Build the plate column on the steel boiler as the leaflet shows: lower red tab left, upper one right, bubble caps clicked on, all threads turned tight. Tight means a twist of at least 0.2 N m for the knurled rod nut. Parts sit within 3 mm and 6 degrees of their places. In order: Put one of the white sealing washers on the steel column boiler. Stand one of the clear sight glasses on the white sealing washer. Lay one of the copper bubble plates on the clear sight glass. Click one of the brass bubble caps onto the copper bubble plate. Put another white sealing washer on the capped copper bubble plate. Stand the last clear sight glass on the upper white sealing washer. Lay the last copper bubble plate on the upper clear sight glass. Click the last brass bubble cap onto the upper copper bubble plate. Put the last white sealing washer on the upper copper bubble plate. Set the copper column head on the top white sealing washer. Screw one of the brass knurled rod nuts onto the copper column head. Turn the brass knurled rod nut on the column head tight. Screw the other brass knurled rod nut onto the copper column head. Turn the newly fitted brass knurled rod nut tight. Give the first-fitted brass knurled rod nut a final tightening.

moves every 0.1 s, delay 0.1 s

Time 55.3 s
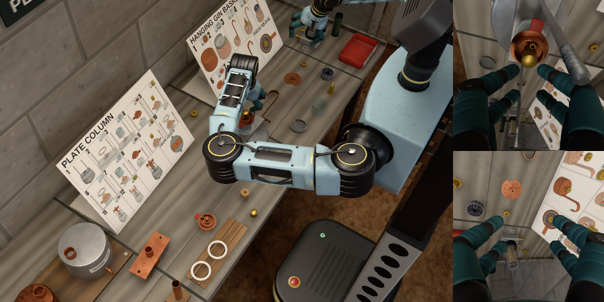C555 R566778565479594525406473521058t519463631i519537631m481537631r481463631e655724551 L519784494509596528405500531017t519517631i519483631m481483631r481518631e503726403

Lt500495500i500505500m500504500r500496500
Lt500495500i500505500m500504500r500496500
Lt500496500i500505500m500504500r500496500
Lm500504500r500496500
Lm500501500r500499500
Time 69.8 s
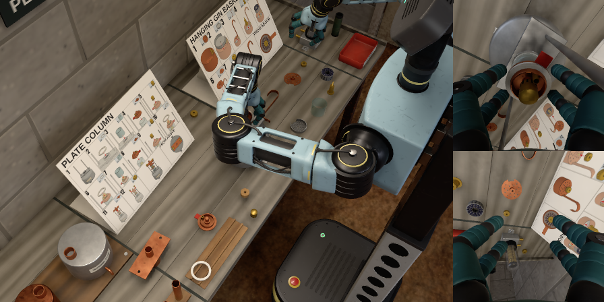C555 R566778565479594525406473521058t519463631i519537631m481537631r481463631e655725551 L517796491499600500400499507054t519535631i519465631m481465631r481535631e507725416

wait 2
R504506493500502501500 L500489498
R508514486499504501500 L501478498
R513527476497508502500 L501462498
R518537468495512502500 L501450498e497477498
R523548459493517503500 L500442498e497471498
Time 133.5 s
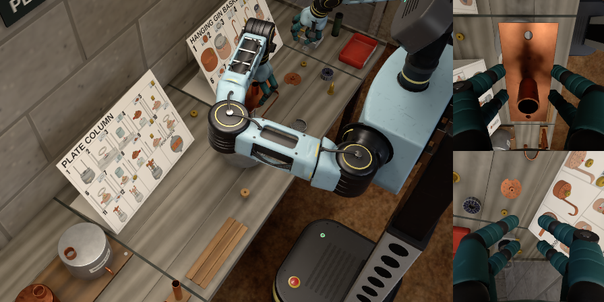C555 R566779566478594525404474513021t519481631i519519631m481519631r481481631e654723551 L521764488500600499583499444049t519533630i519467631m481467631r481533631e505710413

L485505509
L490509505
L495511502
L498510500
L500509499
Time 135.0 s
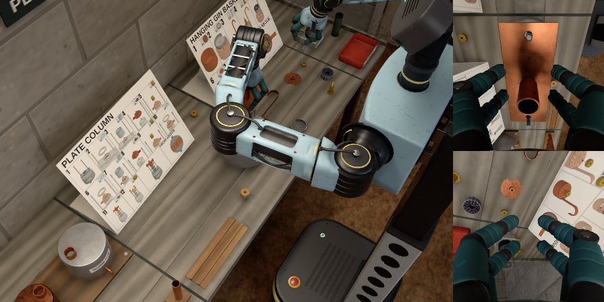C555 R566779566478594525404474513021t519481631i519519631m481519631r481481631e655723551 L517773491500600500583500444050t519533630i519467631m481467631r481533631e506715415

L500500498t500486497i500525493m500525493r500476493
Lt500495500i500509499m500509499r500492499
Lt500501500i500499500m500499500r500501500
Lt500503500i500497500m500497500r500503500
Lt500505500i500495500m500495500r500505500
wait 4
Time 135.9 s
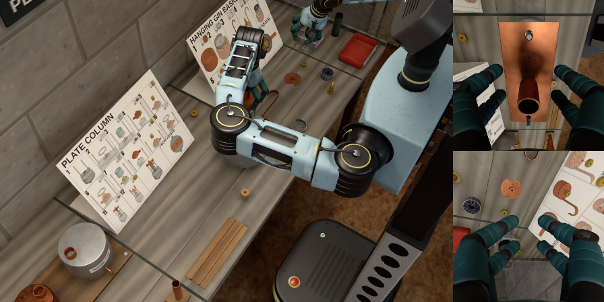C555 R566779566478594525404474513021t519481631i519519631m481519631r481481631e654723551 L517773491500600500583500444061t519539631i519461631m481462631r481539631e506715415

hold
L501490499e500493502
L501480499t500506500i500494500m500494500r500506500e501488502
L500466498t500509500i500491500m500490500r500509500e501481502
L500458497m500491500
L495457492502500501500t500505500
L490463485504500503500
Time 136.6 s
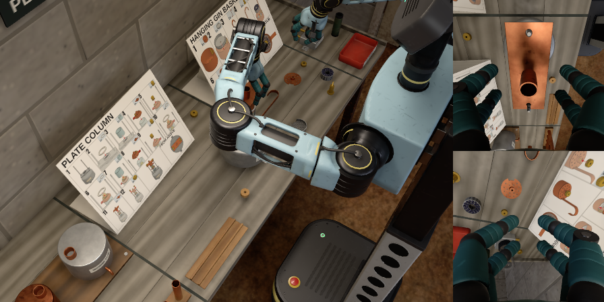C555 R566779566478594525404474514021t519481631i519519631m481519631r481481631e654723551 L517763491500600500583500444077t519547631i519454631m481453631r481546631e505709414

L480476474508500507500
L471487465513500511500
R500499498 L462496453518500514500
L456500445519500516500
L451503439513500514500e498507416
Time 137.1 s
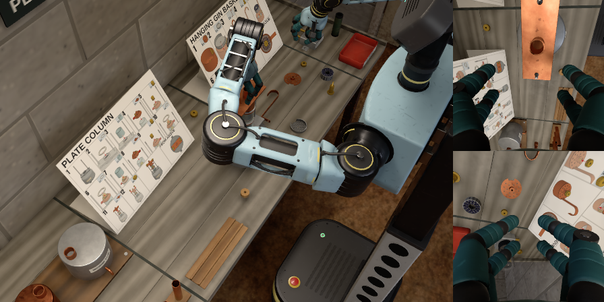C555 R566779566478594525404474513021t519481631i519519631m481519631r481481631e654723551 L506756479487598516582520446079t519548631i519453631m481452631r481548631e500708391

L449506438505499511500e505504428
L447508438498499507500
L446510439494498505500
L447512440492498504500
L449513441491498504500
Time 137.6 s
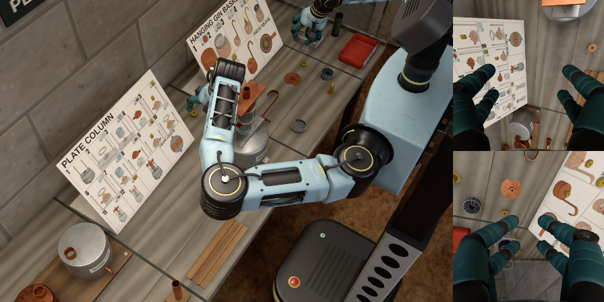C555 R566779565478594525404474513021t519481631i519519631m481519631r481481631e654723551 L486758456474594521579533448079t519548631i519453631m481452631r481548631e504710366

L454513447493499504500
L461511454496499504500
L471509465
L480506475499499503500
L488503485
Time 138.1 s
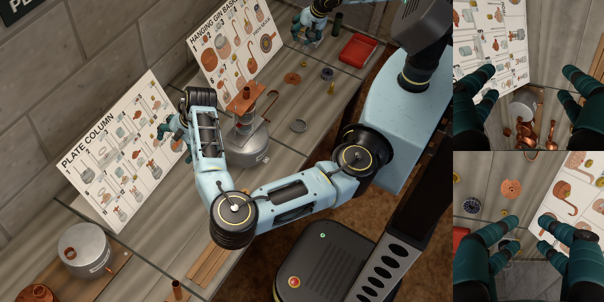C555 R566779565478594525404474513021t519481631i519519631m481519631r481481631e654723551 L470763438470594514578533447079t519548631i519453631m481452631r481548631e508712356

L494501492
L498500497500500501500
hold
hold
hold
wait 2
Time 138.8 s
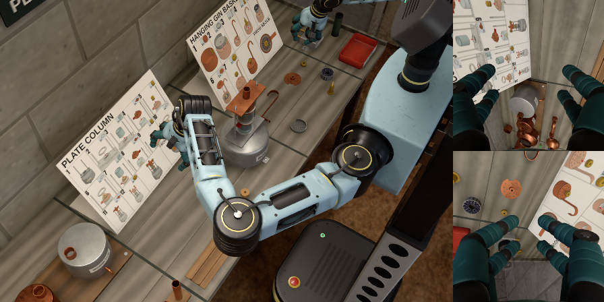C555 R566779565478594525404474513021t519481631i519519631m481519631r481481631e654723551 L467764434468594514578534447079t519548631i519453631m481452631r481548631e509713354

L502499500
hold
hold
L501500500
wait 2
B502498500
B508492500
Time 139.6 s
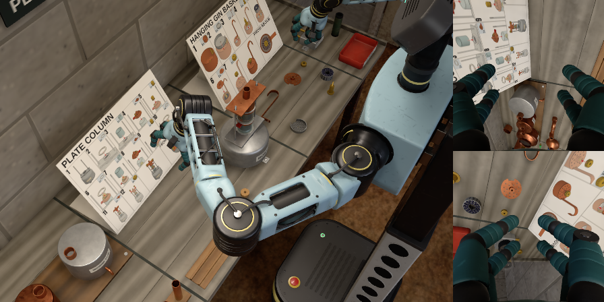C555 R566779566478594525404474513021t519481631i519519631m481519631r481481631e654723552 L467764435468594514578534447079t519548631i519453631m481452631r481548631e509713354

B517484500
B525475500
B533468499
B539462499
B543458499
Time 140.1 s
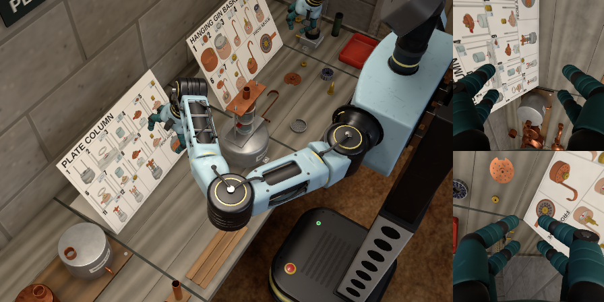C555 R561779586478594525404474514021t519481631i519519631m481519631r481481631e650723572 L463764455468594514577534447079t519548631i519453631m481452631r481548631e504713375

B545456500
B546455500
B545456499
B542459499
B537463500
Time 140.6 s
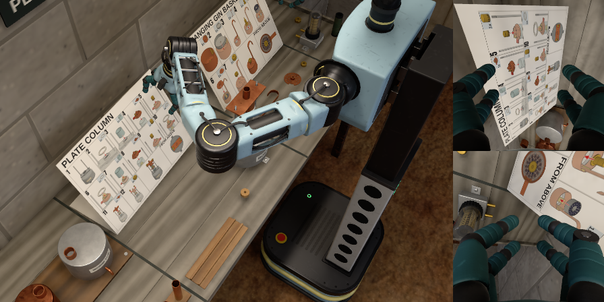C555 R555779619478594525404474514021t519481631i519519631m481519631r481481631e643723604 L456764489468594514577534447079t519548631i519453631m481452631r481548631e497713407

B531469500
B524477499
B516485499
hold
hold
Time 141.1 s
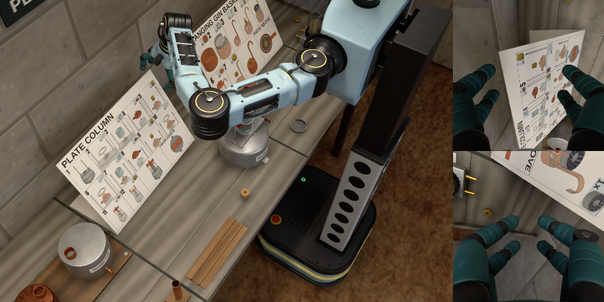C555 R551780635478594525404474514021t519481631i519519631m481519631r481481631e641723620 L452764505468594514577534446079t519548631i519453631m481452631r481548631e494713423

L501499496
Le499496502
hold
hold
hold
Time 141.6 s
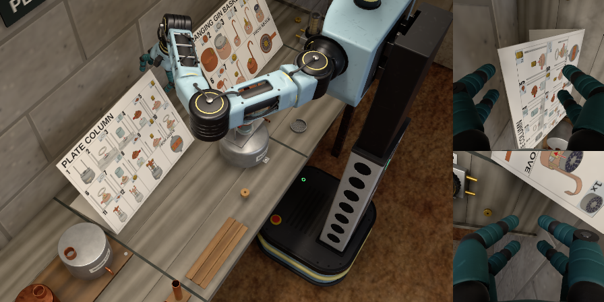C555 R551779634478594525404474514021t519481631i519519631m481519631r481481631e640723619 L452764504468594514577534447079t519548631i519453631m481452631r481548631e494712423

hold
hold
hold
hold
hold
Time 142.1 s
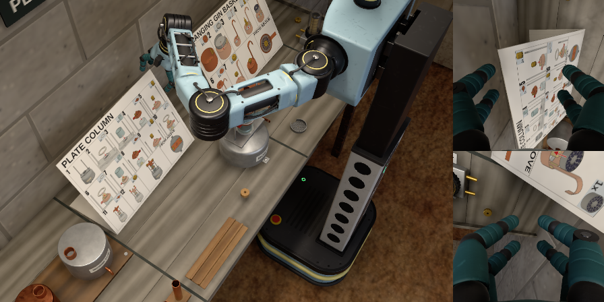C555 R552779634478594525404474514021t519481631i519519631m481519631r481481631e640723619 L452764503468594514577534447079t519548631i519453631m481452631r481548631e494712423

R506507504500496498500
R512516509500490496500
R520527516502482492500
R526536521504474490500
R530543525506466487500
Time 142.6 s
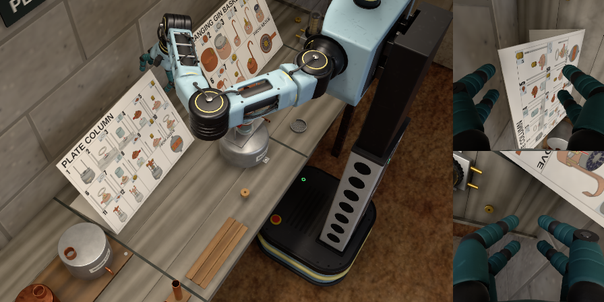C555 R556786638481595523402481498021t519481631i519519631m481519631r481481631e642722619 L452764503468594514577534447079t519548631i519453631m481452631r481548631e494712423

R532547527506460486500
R534548528505456484500
R534548528502454484500
R532548528495456484500
R529548526488459484500
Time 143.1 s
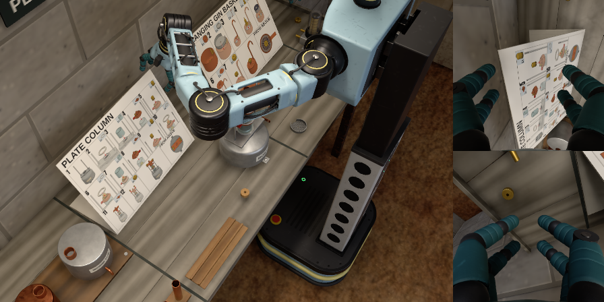C555 R569806649489598518418501443022t519481631i519519631m481519631r481481631e644724618 L452764503468594514577534447079t519548631i519453631m481452631r481548631e494712423

R523549521486465486500
R517549514487472489500
R510543508492482494500
R505533502
R502520500
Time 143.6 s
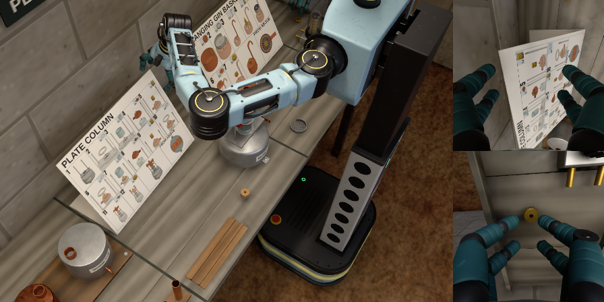C555 R575824655499600500443499418022t519481631i519519631m481519631r481481631e634734619 L452764504468594514577534447079t519548631i519453631m481452631r481548631e494712423

hold
hold
hold
hold
hold
R500508496500500499500
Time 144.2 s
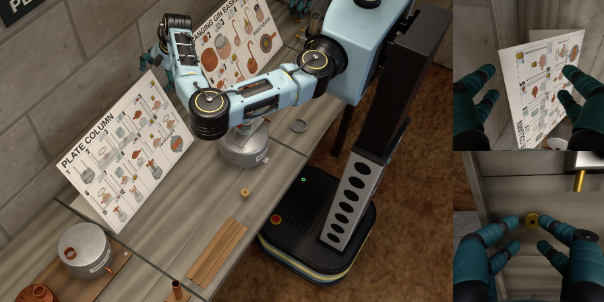C555 R576827655500600500443500418022t519481631i519519631m481519631r481481631e633735618 L452764503468594514577534447079t519548631i519453631m481452631r481548631e494712423

R500517493
R500524493
R500524495
R501517498
hold
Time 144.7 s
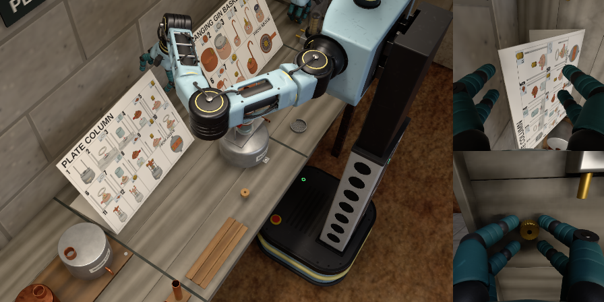C555 R575834654501600500443500418022t519481631i519519631m481519631r481481631e630739617 L452764504468594514577534447079t519548631i519453631m481452631r481548631e494712423

hold
Rt500505500i500495500m500496500r500504500
hold
Rt500505500i500495500m500495500r500504500
Rt500505500i500495500m500495500r500505500
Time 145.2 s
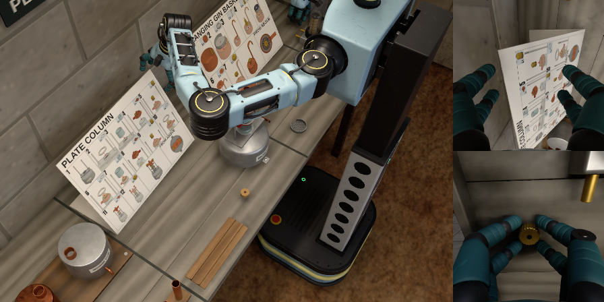C555 R576835654501600500443500418013t519486631i519515631m481516631r481484631e630740617 L452764503468594514577534447079t519548631i519453631m481452631r481548631e494712423

Rt500505500i500495500m500496500
Rt500505500i500495500m500496500r500504500
Rt500505500i500495500m500495500r500505500
Rt500505500i500495500
Rt500504500i500495500m500495500r500505500
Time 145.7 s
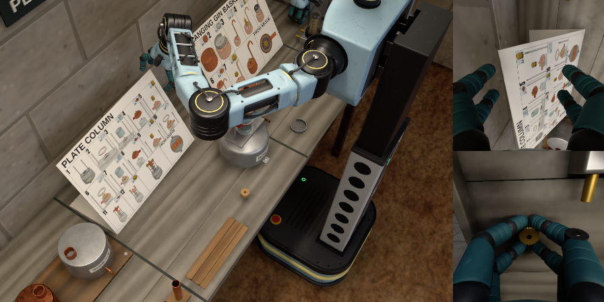C555 R576835654500600500443500418000t519493631i519508631m481509631r481490631e630740617 L452764503468594514577534447079t519548631i519453631m481452631r481548631e494712423

Rm500495500r500505500
Ri500498499m500497500r500503500
Rt500505497i500492496m500494497r500505497
Rt500509495i500486493m500489494r500511494
Rt500513493i500481490m500484491r500516491
Rt500510496i500484493m500487494r500513494
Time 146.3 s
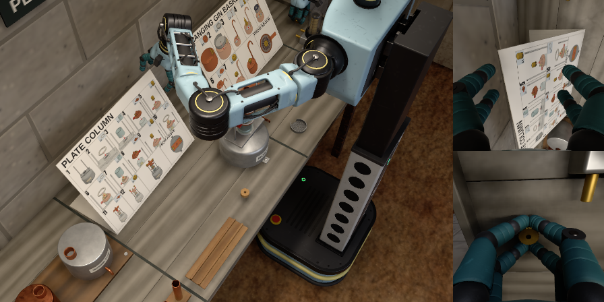C555 R576835654501600500443500418000t519495631i519507631m481506630r481494630e630740617 L452764504468594514577534447079t519548631i519453631m481452631r481548631e494712423

R500498499t500508497i500487494m500490496r500510496
R500490499
R500480499
R500466498504500502500r500510495
R500454496508500504500
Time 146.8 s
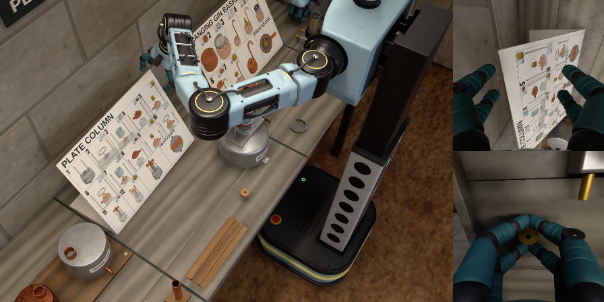C555 R575832654500600500443501418000t519495631i519507631m481505631r481494631e632737618 L452764504468594514577534447079t519548631i519453631m481452631r481548631e494712423

R498441492514500507500t499509496i500485493m500489494r500512494
R495432487517500509500t499510495i500484492m500487493r500513493
R490429479515500510500t499511494i500482491m500486492r500515492
R485432472512500509500
R482445467508500507500
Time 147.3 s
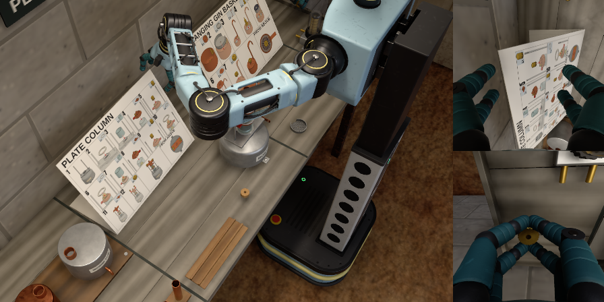C555 R573808650490598519443510419000t519496631i519507631m481505630r481494630e646722617 L452764503468594514577534447079t519548631i519453631m481452631r481548631e494712423

R481459466506500506500t500511495
R483474470504499504500
R486484477503500503500
R491491485
hold
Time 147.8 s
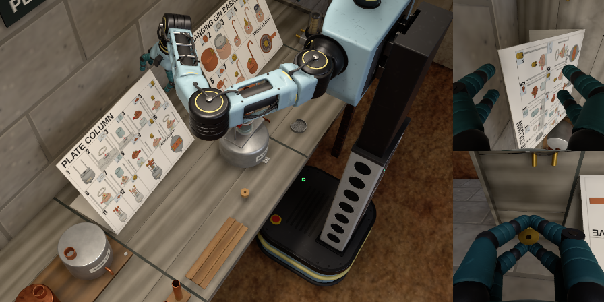C555 R566794639484595527442513419000t519496631i519507631m481505630r481494630e648720617 L452764503468594514577534447079t519548631i519453631m481452631r481548631e494712423

hold
hold
hold
hold
B497505500
B493515500
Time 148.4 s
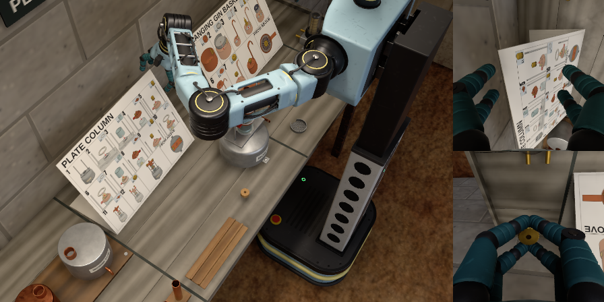C555 R565794638483595527442513420000t519496631i519507631m481505630r481494630e648720616 L452764503468594514577534447079t519548631i519453631m481452631r481548631e494712422

B488526500
B484535501
B480543501
B476550501
B474556500
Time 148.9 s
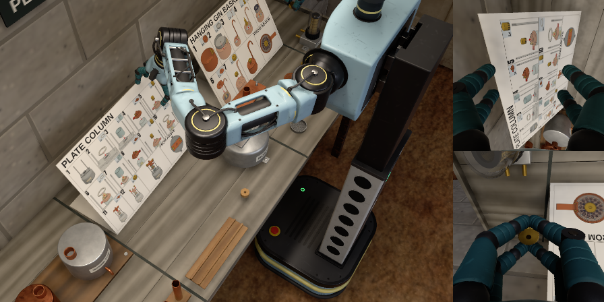C555 R562794618483595527442513419000t519496631i519507631m481505630r481494630e644720594 L449764484468594514577534447079t519548631i519453631m481452631r481548631e491712400

B472559500
Rt500508497i500487494m500491496r500510496 B472559501
B472558501
B474556501
Rm500490495r500510495 B476552500
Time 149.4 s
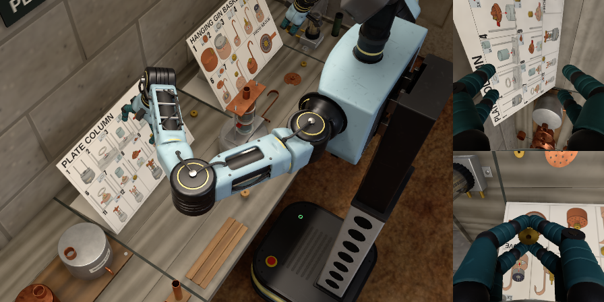C555 R557794583483595527442513419000t519496631i519507632m481506631r481494631e639720560 L444764449468594514578534447079t519548631i519453631m481452631r481548631e486712365

Rt499509495i500484492m500488494r500512494 B479545500
Rt499510495i500483492m500487493r500513493 B482537500
R502501502t500509495i500484492m500488494r500512494 B487528501
Rt500508496i500486493m500490495r500510495 B492517500
B497507500
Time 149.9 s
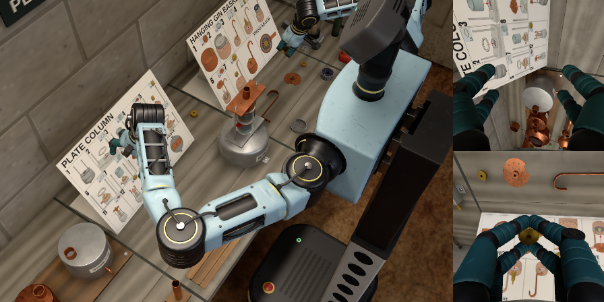C555 R553793560483595527442513419000t519496631i519507632m481506630r481494630e636720540 L441764425468594514578534447079t519548631i519453631m481452631r481548631e483712346

hold
hold
hold
hold
hold
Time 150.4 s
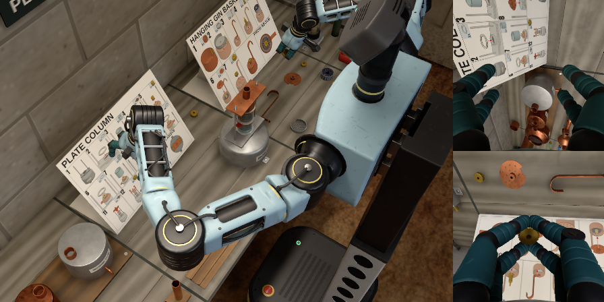C555 R553794561483595527442512419000t519496631i519507632m481506630r481494630e636720540 L441764426468594514578534447079t519548631i519453631m481452631r481548631e483712345

hold
hold
hold
R499492495500495498500
R496483488501489496500
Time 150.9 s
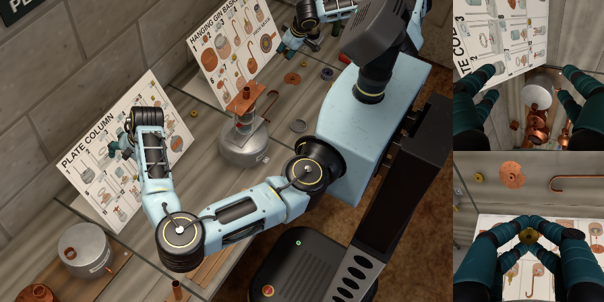C555 R553794560483595527442513419000t519496631i519507632m481506630r481494630e636720540 L441764426468594514578534447079t519548631i519453631m481452631r481548631e483712345

R492473482502480494500
R489466477502472492500
R487460474503464491500i500485493m500489495r500511495
R487457471504458491500t500509496i500484492m500487494r500513494
R486458471504454491500t500510495i500482491m500486493r500514493
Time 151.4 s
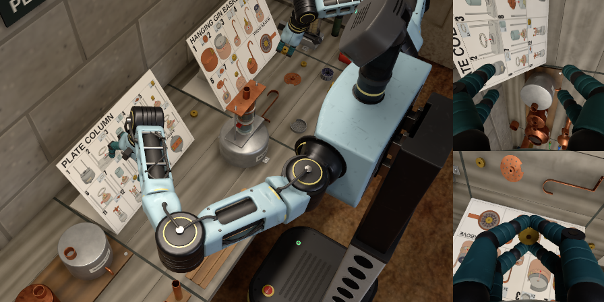C555 R550782553484596524473519406000t519496631i519507632m481506631r481494630e635719541 L441764426468594514578534447079t519548631i519453631m481452631r481548631e483712345

R486460470504452491500t500511494m500485492r500515492
R486463469503451490500
R485466469503451490500
R484469468502451490500
R484472467502452490500
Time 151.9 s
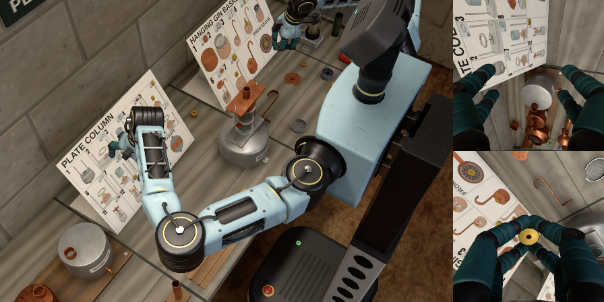C555 R544767541482597518539523411000t519496631i519507632m481505630r481494630e628721543 L441764426468594514578534447079t519548631i519453631m481452631r481548631e483712345

R483475465503452491500
R482477463503452492500
R481480461503451492500e458505506
R480483459502451491500e452505504
R479486457501452489500e446501502
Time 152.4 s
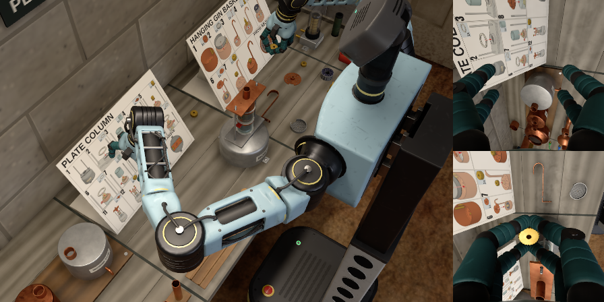C555 R538759528485598511584519449000t519496631i519507632m481505630r481494630e616724545 L441764426468594514578534447079t519548631i519453631m481452631r481548631e483712345

R478490455499453488500e444493500
R477493454498455489500e447483498
R478498455496459490500e452481496
R483508463496465492500e462490494
R487519472497473495500e473500494
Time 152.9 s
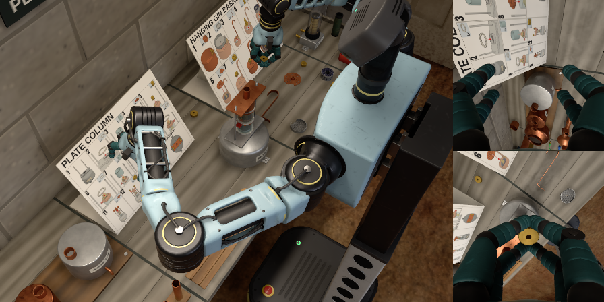C555 R528755509497600503599503515000t519496631i519507632m481505630r481494630e592720544 L441764425468594514578534447079t519548631i519453631m481452631r481548631e483712345

R493525483498482497500
R497525491
R500517496
hold
Rt499509496i500484492m500488494r500512494
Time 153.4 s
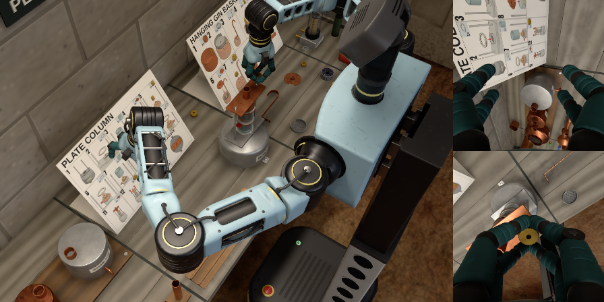C555 R525764503501600500594499535000t519496631i519507632m481505630r481494630e588722543 L441764425468594514578534447079t519548631i519453631m481452631r481548631e483712345

Rt499507496i500486493m500490495r500510495
hold
hold
Rt500508497i500486494
hold
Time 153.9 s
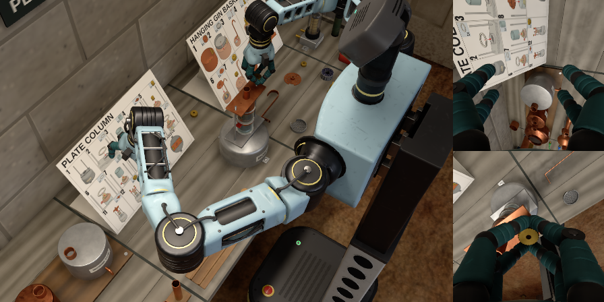C555 R525764503500600500594500535000t519495631i519506631m481506630r481494630e589722543 L441764425468594514578534447079t519548631i519453631m481452631r481548631e483712345

R502500501
hold
hold
hold
hold
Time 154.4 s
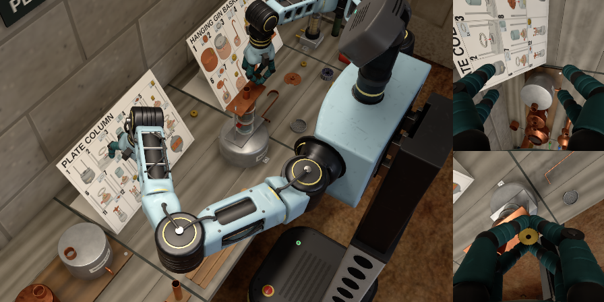C555 R525764503500600500594500535000t519495631i519507632m481506630r481494630e589722543 L441764425468594514578534447079t519548631i519453631m481452631r481548631e483712345

R501500499
R501500498499500501500
R501502498
R501504499
R501507500
R501508500
R501509500
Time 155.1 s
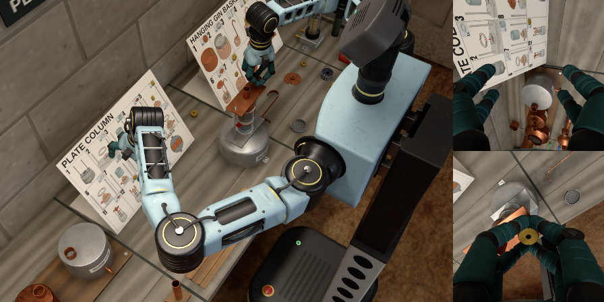C555 R525766503500600499594501535000t519495631i519507632m481506630r481494630e589723543 L441764425468594514578534447079t519548631i519453631m481452631r481548631e483712345

R501508500
R501506500
R501504499
hold
hold
